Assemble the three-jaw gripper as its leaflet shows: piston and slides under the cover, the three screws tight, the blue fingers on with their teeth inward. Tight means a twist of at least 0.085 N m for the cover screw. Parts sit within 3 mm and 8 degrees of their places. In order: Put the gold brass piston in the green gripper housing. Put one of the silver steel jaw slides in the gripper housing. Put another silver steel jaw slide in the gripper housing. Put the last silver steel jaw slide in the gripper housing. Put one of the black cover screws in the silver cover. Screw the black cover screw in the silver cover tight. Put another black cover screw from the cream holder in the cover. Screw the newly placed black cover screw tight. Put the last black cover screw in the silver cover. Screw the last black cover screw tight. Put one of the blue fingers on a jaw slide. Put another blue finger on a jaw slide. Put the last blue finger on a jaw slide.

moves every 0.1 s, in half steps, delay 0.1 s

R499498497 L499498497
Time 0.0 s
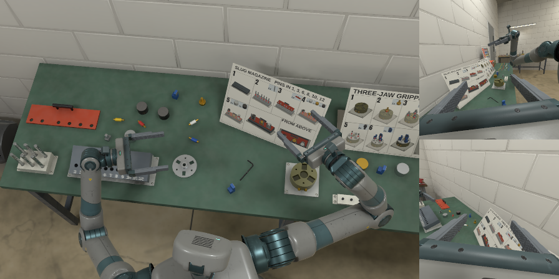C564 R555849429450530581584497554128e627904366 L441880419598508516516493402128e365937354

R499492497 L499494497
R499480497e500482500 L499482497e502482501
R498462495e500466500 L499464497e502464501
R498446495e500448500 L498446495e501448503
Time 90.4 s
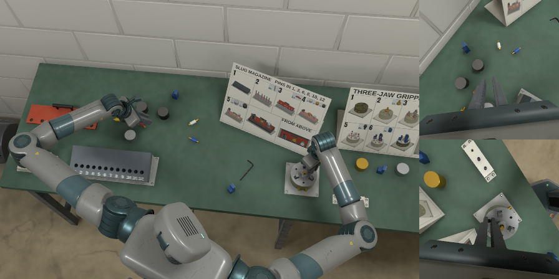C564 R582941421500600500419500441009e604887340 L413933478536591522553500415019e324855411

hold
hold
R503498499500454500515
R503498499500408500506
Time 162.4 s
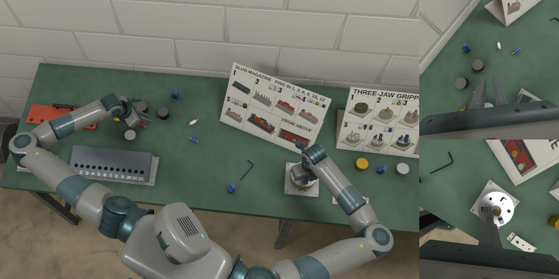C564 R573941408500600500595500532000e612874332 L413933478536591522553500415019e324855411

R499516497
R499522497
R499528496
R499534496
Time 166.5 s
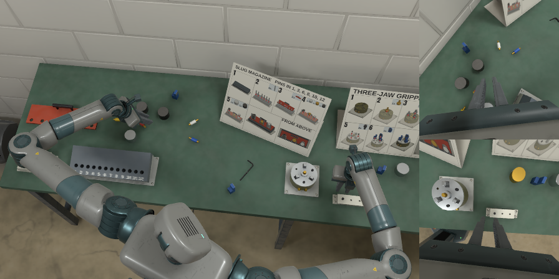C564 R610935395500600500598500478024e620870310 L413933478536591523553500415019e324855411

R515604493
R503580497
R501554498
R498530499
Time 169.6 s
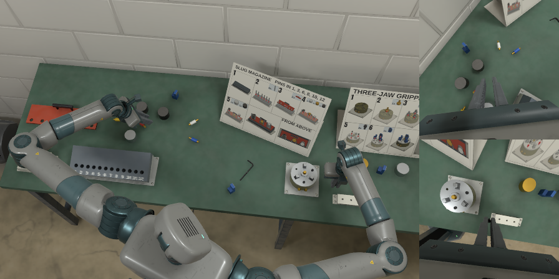C564 R596932405501600500600499496008e617869322 L413933478536591522553500415019e324855411

R388472564500468500500
R388474564499468502500
R391480563501468503500
R407504554501470503500
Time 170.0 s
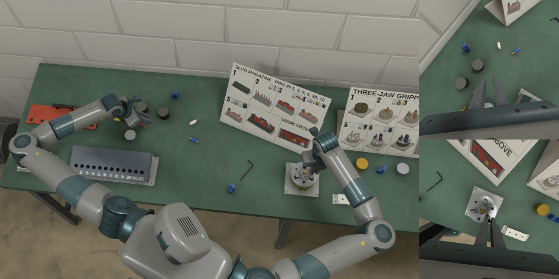C564 R576927417500600499599500516008e610869340 L413933478536591522553500415019e324855411

R428530542502476501500
R458546523502484501500
R482544508
R496530499
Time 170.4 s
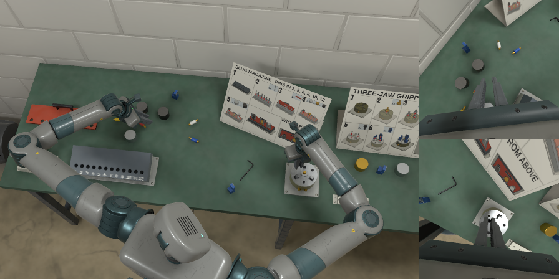C564 R566934423500600500596500528008e605872347 L413933478536591522553500415019e324855411

R499518497
R501508498
R501504498
hold
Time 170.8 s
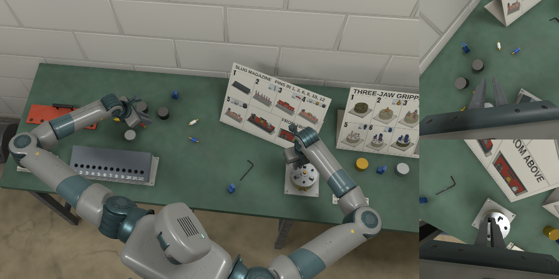C564 R566936423500600500596500528008e605874347 L413933478536591523553500415019e324855410

hold
hold
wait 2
R501500496498500499500
R501504496
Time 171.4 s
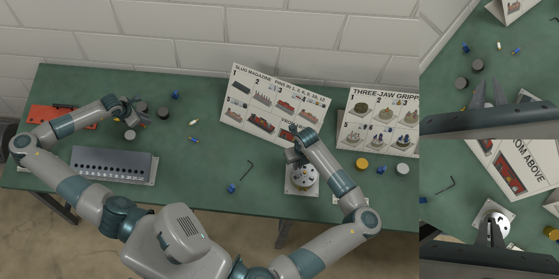C564 R566936423500600500596500528008e605874347 L413933478536591522553500415019e324855411

R501506496
R501506496
R501506496
R501508496
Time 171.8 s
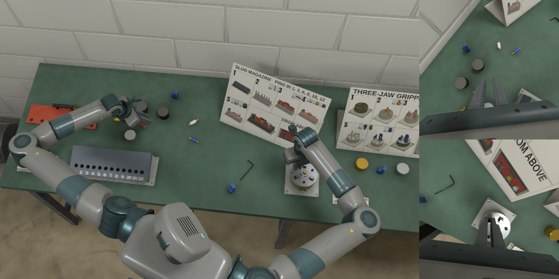C564 R566938423500600499596500528008e605874347 L413933478536591522553500415019e324855411

R501512496
R501512496
R501512498
R501512498
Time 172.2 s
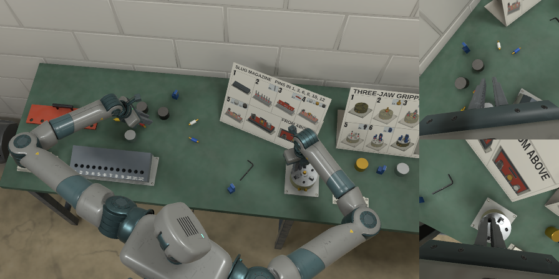C564 R566940423500600499596500528008e604876347 L413933478536591522553500415019e324855411

R499512497
R499508496
hold
R501498496
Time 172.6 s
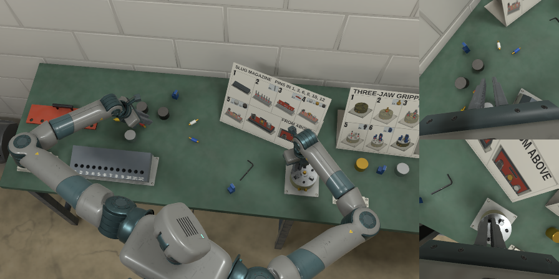C564 R566941423500600500596500528008e604876347 L413933478536591523553500415019e324855411

hold
hold
hold
hold
hold
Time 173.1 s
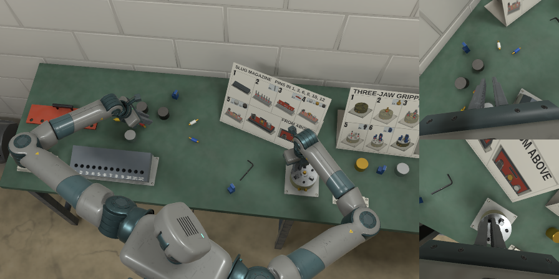C564 R566941423500600500596500528008e604876347 L413933478536591522553500415019e324855411

R499500496500544500500
R499500496500586500500
R499502496500614500500
R499502496501620498500
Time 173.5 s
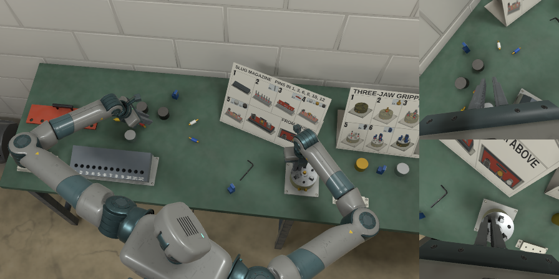C564 R566941423500600500599500487008e604878346 L413933478536591522553500415019e324855411

R499502496501622498500
R499502496500622500500
R499502496500622500500
R499502496500622500500
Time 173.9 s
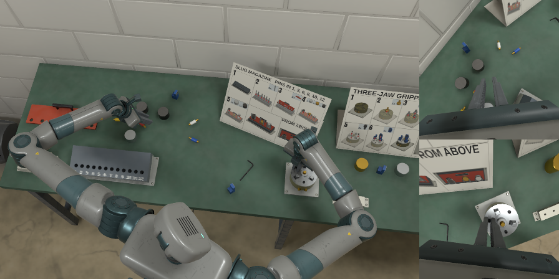C564 R566941423500600500563500423008e602882346 L413933478536591522553500415019e324855410

R499502496500622500500
R499502497500622500500
R501502498500622500500e494506506
R501502496500622500500
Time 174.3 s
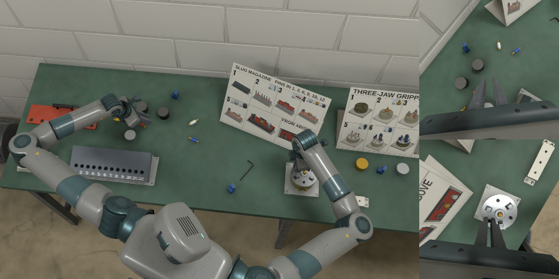C564 R566941423500600500493500400008e601886346 L413933478536591522553500415019e324855411

R501502496500622500500
R501502496500616500500e491516501
R501500496500580500500
R499500496500540500500
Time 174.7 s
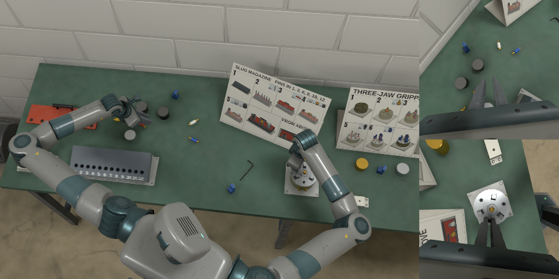C564 R566941423500600500432500427008e600887346 L413933478536591522553500415019e324855411

hold
hold
hold
R499500496497456501514
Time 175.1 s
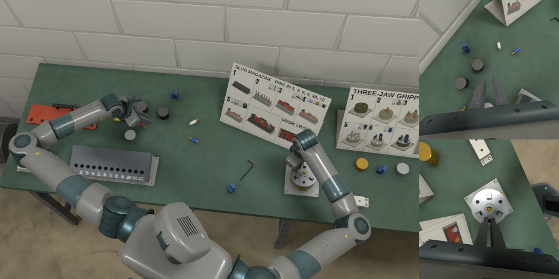C564 R566941423500600500428500431008e600888346 L413933478536591522553500415019e324855411

R499500496497410501507
R501500496499378502500
R503498499502372501500
R501498496500370500500
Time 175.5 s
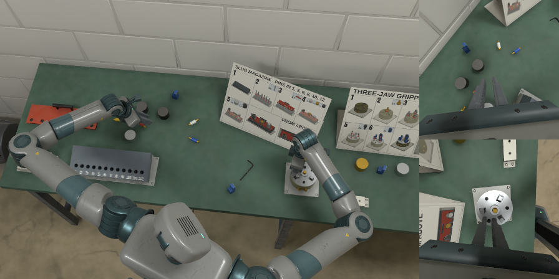C564 R566941423500600499483499402015e601884346 L413933478536591522553500415019e324855411

R501498498500370500500
R501498498499370502500
R501498498499370502500
R501498496499370502500
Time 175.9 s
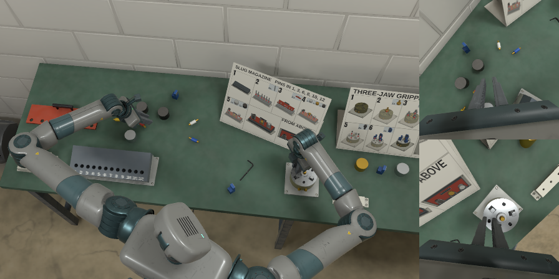C564 R566941423500600499559499419015e603879347 L413933478536591522553500415019e324855411

R501498496501370503500
R501496498501370503500
R501498496502370501500
R501498498500370500500
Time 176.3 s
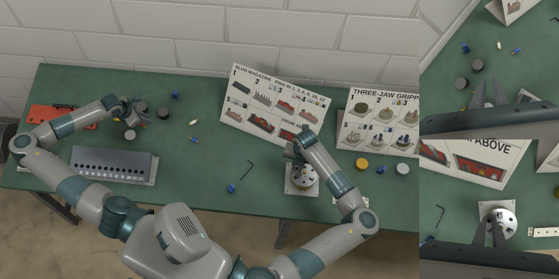C564 R566941423500600500599500487015e604875347 L413933478536591522553500415019e324855411

R501498496500370500500
R501498498499370502500
R501498498499370502500
R499498496499370502500
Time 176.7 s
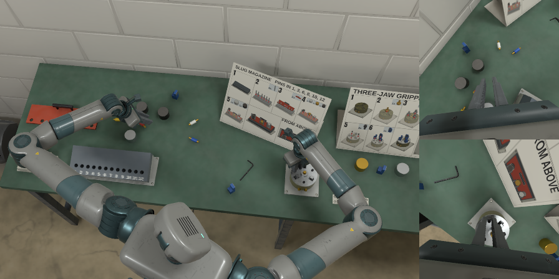C564 R566941423500600499578500563015e605872347 L413933478536591522553500415019e324855411

R499498496499370502500
R501496498500372500500
R501498498500372500500
R501498498499370502500
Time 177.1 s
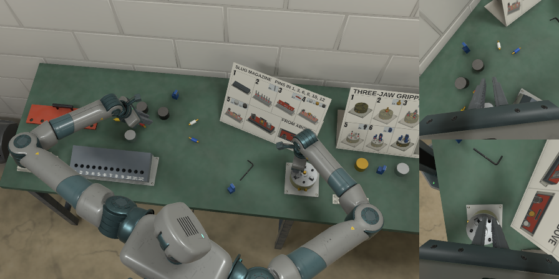C564 R566941423501600500509500600015e606869348 L413933478536591522553500415019e324855411

R501498498499370502500
R501498496499370502500
R501498496500378500500
R501498496500414500500
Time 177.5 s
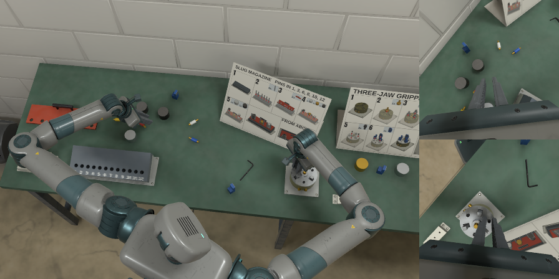C564 R566941423500600499435501576015e606867348 L413933478536591522553500415019e324855411

hold
hold
hold
hold
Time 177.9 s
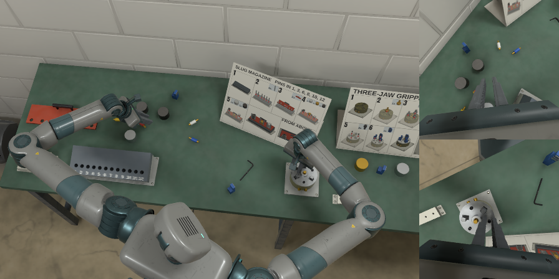C564 R566941423500600499422501562015e606866348 L413933478536591522553500415019e324855411

R501498498500544500485
R501498498500590500500
R499498497500620500500
R501498496501628498500
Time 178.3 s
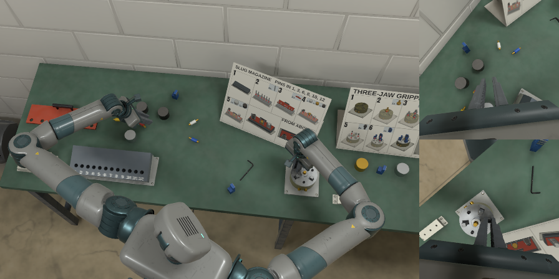C564 R566941423500600499455501589009e606867348 L413933478536591522553500415019e324855410

R501498496501630498500
R501498496501630498500e498508499
R501498496503630499500
R501498496503630499500
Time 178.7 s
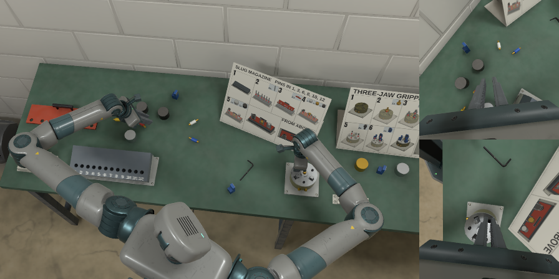C564 R566941423500600499533501594009e606869348 L413933478536591522553500415019e324855410

R501498496500630500500
R501498496500630500500
R501498496500630500500
R501498496501630498500
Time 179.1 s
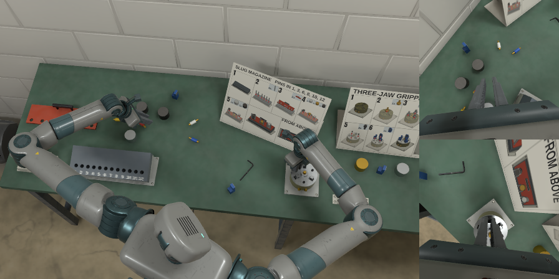C564 R566941423500600499591500541009e605873347 L413933478536591522553500415019e324855410

R499498496501630498500
R499498496501630498500
R499498496500630500500
R499498496500630500500
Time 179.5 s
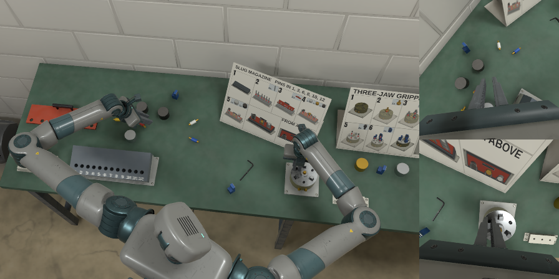C564 R566941423500600500593500462009e604876347 L413933478536591522553500415019e324855410

R499498496500630500500
R499498496500630500500
R499498496500630500500
R499498496501630498500
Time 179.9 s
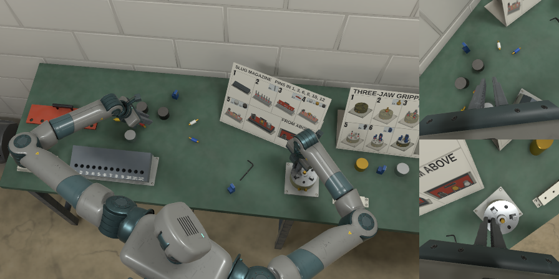C564 R566941423500600500537500407009e603881346 L413933478536591522553500415019e324855410

R499498496501630498500
R499498496500630500500
R499498496500628500500
R499498496500622500500
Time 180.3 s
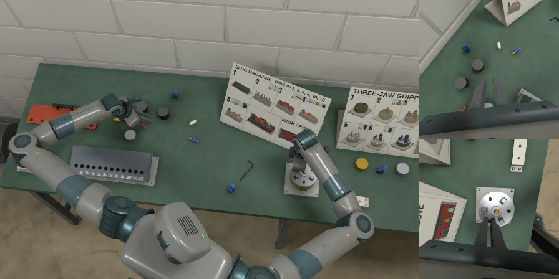C564 R566941423500600500458500409009e601886346 L413933478536591522553500415019e324855410

R499498496500584500500
R499498496500542500500
hold
hold
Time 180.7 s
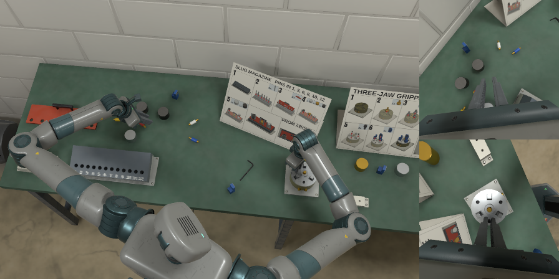C564 R566941423501600500428500431009e600888346 L413933478536591522553500415019e324855410

hold
R499498496500456500515
R499498496499410502506
R501498498499378502500
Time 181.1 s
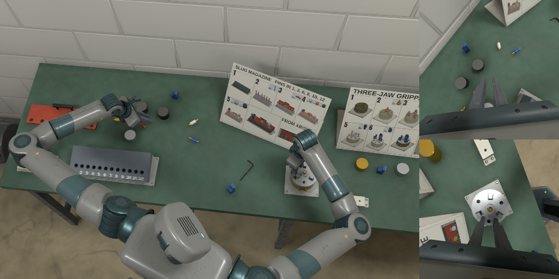C564 R566941423500600499446500416020e600887346 L413933478536591522553500415019e324855410

R503498499499370502500
R501500498500370500500
R501498498502370501500
R501498496501370503500
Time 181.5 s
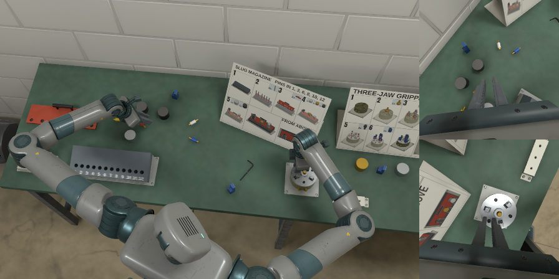C564 R566941423501600499523499403015e602882346 L413933478536591522553500415019e324855411

R501496496499370502500
R501498498500370500500
R501500498500370500500
R501498498499370502500
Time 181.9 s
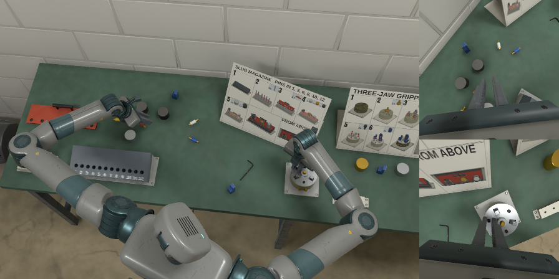C564 R566941423501600499586499449015e604878347 L413933478536591522553500415019e324855411

R501498496499370502500
R501498496499372502500
R501498496501372503500
R501498496499370502500
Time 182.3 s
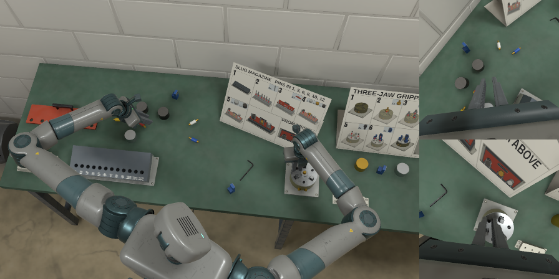C564 R566941423500600499596500527015e605874347 L413933478536591522553500415019e324855411

R501496498499370502500
R499498497500370500500
R499498497499370502500
R501498498499370502500
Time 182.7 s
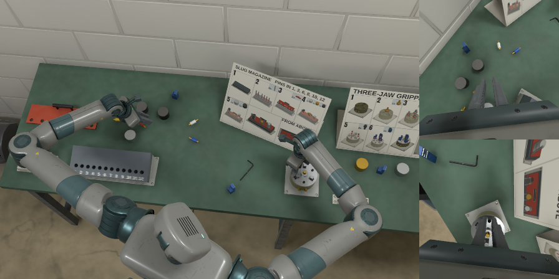C564 R566941423501600499547500588015e605871347 L413933478536591522553500415019e324855411

R501498498499370502500
R501500496499370502500
R501498498501370503500
R501498498502370501500e502478505
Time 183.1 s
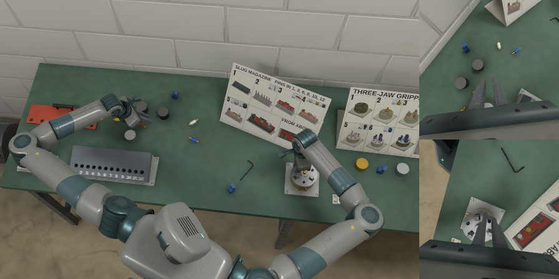C564 R566941423500600499469501595015e606868348 L413933478536591522553500415019e324855411

R501498496500378500500
R501498496500414500500
hold
hold
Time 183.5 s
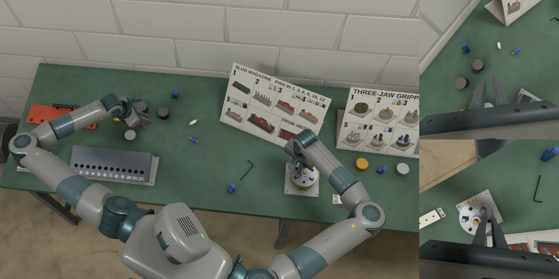C564 R566941423500600500422501563015e606865348 L413933478536591522553500415019e324855410

hold
hold
R501498498500544500485
R499498497500590500500
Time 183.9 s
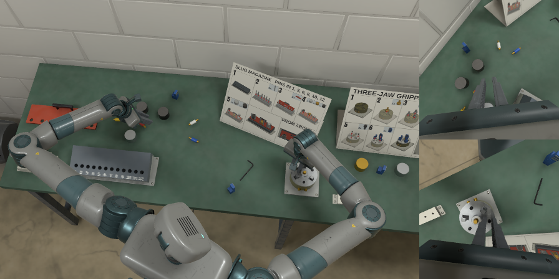C564 R566941423500600500426500567009e606865348 L413933478536591522553500415019e324855410

R501498496500622500500
R501498496500628500500
R501498496501630498500
R501498496501630498500
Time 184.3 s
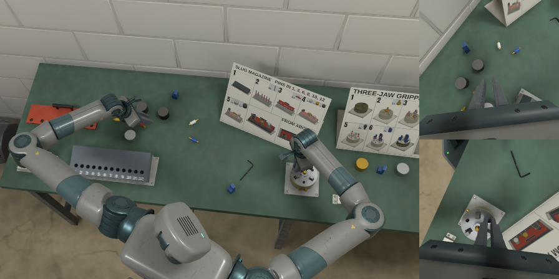C564 R566941423500600499493501600008e606868348 L413933478536591522553500415019e324855410

R501498496501630498500
R501498496500630500500
R501498496500630500500
R501498496501630498500
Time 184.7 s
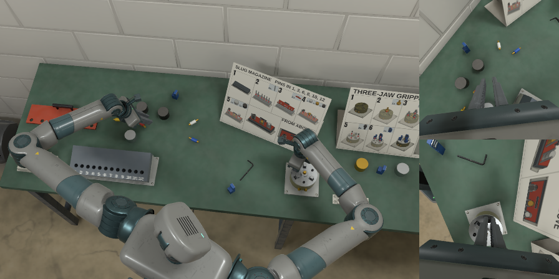C564 R566941423500600499568501574008e605871347 L413933478536591522553500415019e324855410

R501498496501630498500
R501498496501630498500
R499498496501630498500
R499498496501630498500
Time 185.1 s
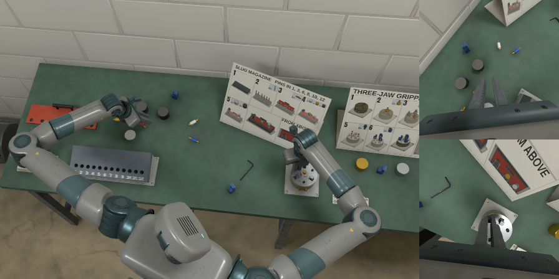C564 R566941423500600499600500502008e605875347 L413933478536591522553500415019e324855410

R499498496501630498500
R499498496500630500500
R499498496500630500500
R499498496500630500500
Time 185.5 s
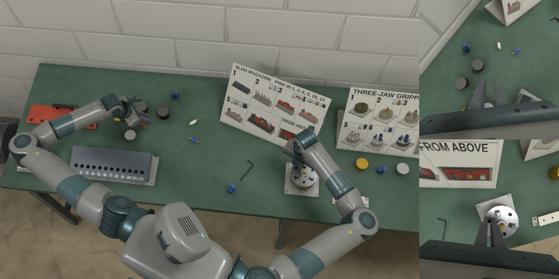C564 R566941423500600500570500429008e603879346 L413933478536591522553500415019e324855410

R499498496500628500500
R499498496500628500500
R499498496500630500500e489522502
R499498496500630500500
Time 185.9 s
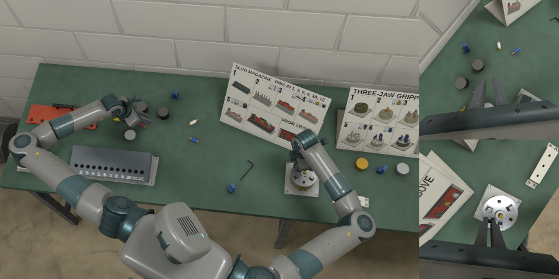C564 R566941423500600500498500400008e602883346 L413933478536591522553500415019e324855410

R499498496500630500500
R499498496500622500500
R499498496500586500500
hold
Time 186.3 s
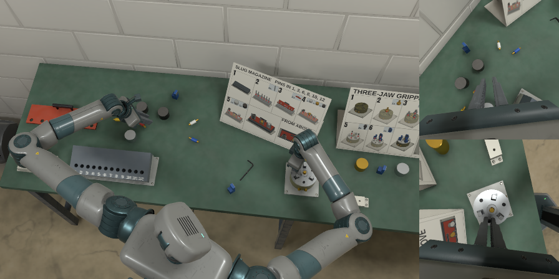C564 R566941423500600500432500427008e600887346 L413933478536591522553500415019e324855410

hold
hold
hold
R499498496498454499514
